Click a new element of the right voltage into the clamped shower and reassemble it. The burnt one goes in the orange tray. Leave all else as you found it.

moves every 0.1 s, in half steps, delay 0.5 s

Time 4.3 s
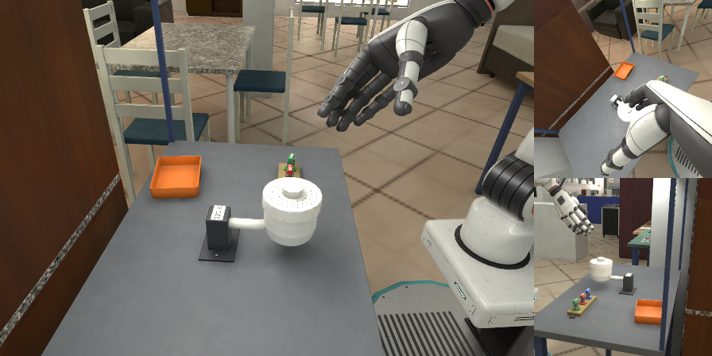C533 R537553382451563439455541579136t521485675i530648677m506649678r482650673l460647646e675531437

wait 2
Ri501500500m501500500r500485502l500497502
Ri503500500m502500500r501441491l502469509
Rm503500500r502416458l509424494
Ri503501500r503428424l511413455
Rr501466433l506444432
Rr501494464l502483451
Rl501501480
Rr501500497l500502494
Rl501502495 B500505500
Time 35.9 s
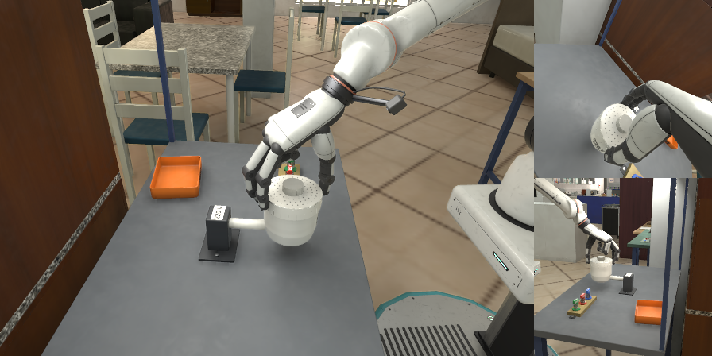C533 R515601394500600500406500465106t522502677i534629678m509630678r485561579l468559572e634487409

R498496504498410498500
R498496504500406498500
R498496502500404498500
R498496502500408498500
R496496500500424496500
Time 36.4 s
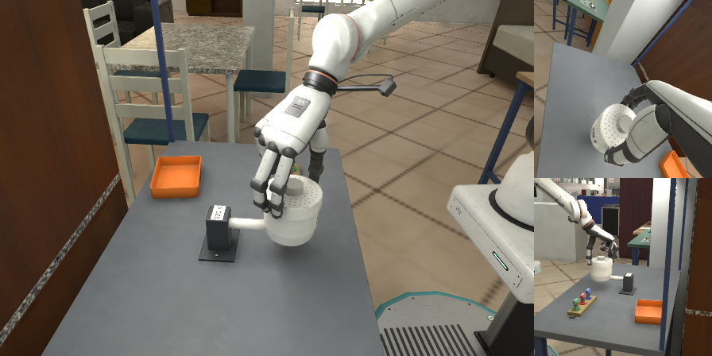C533 R515601394499600500439500421106t522502677i534629678m509630678r485561579l468559572e624489411

R498496500502444496500t499531499i498483500m500484498
R498496500502468498500t499509501i499495501m500495500
R498496498500486500500t500499500i500501500m500501500
Rt499499500i500501500
Rt499499500i500502500m500502500
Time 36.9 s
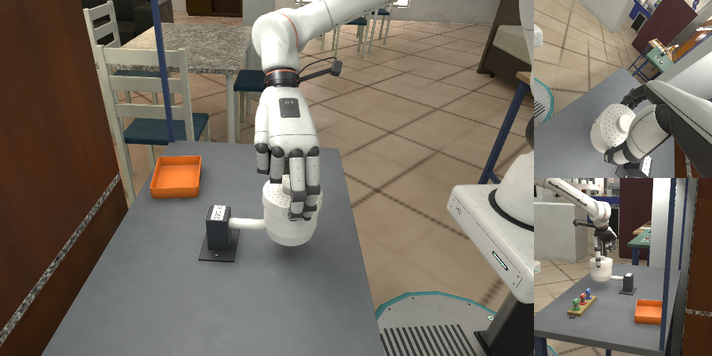C533 R515601395499600499514500401106t522502677i534629678m509630678r485561579l468559572e601499415

Rt498499500i500502500m500502500
Rt498494500i499508500m500508500r500499502l500499502
Rt498491500i499509500m500509500r500498506l501498505
Rr500498505l502496506
R502498502500510500500t500499500m500502500r500498509l501498507
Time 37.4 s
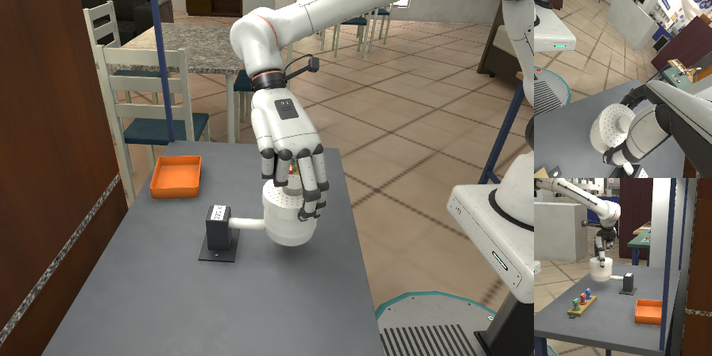C533 R514601395500600499541499409110t523499677i535631678m509632678r485561579l468559572e593504414

R502498502500532500500r500500506
R502498502500556500500r500500505l500500504
R504498500500578500500r500500503
R504496502500592502500r500500503l501500502
R502494502500598502500r500499502l501500502
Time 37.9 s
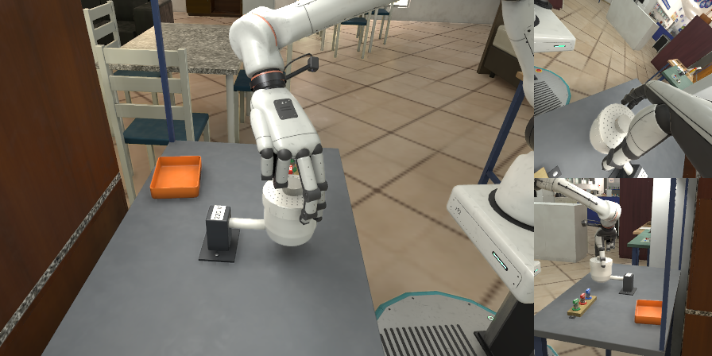C533 R514600394500600499541500409129t521490677i534641678m509641678r486559584l469557577e593504414

R502496502500594504500r500499502l501500502
R502498502500588504500
R504496500500580504500
R504494500500568504500
R504496500502558504500
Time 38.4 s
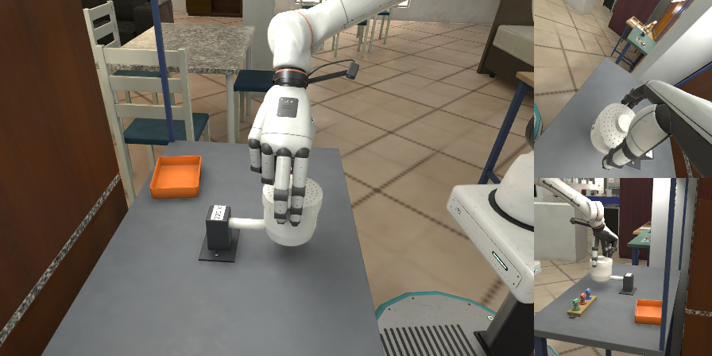C533 R514601395502600500476501403127t521492677i534641678m509641678r486558592l469556583e607496415

R502498500502550502500
R502498500502544502500
R500496500502540502500
R502496498502534502500
R500496498502532502500
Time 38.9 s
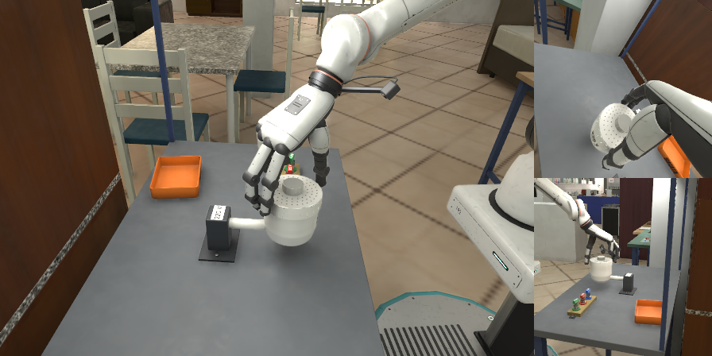C533 R514601395501600499416501445127t521492677i534641678m509641678r486557594l470556584e627488411

R502498498502530502500
R502498498500528502500
R502498500500528500500
R500500500502530500500
R500500500502532500500
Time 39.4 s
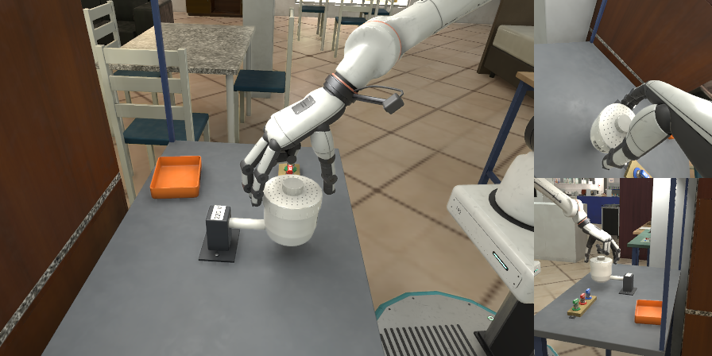C533 R514601395501600499402501479127t521492677i534641678m509641678r486557594l470556584e635487409

R502500500500536500500
R502498500500542500500
R500498500502548500500
R500498500502562500500
R500500500502578498500
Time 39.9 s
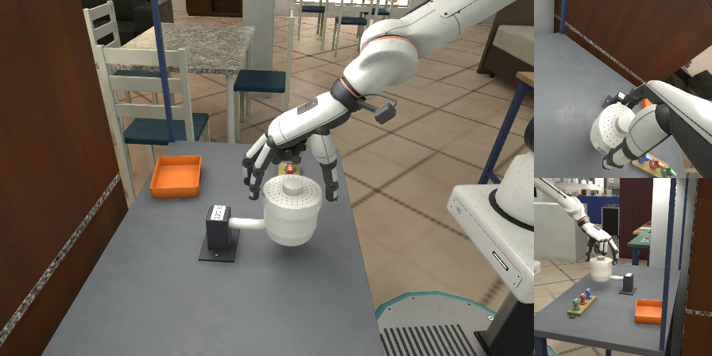C533 R514601395500600499401500510127t521492677i534641678m509641678r486557594l470556584e637487408

R500502500502588498500
R500502500502594498500
R502502500502596498500
R502502500500596498500
R502504502500598498500
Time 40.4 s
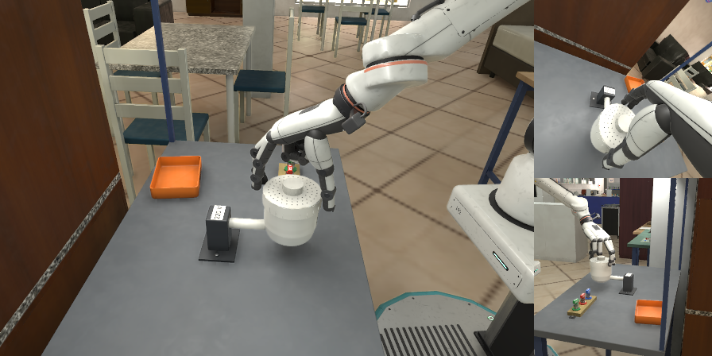C533 R515600395500600499417500556127t521492677i534641678m509641678r486557594l470556585e634487405

R504504502500596496500
R504504500498596496500
R504504500498596496500
R504504500498598496500
R504504502498598498500
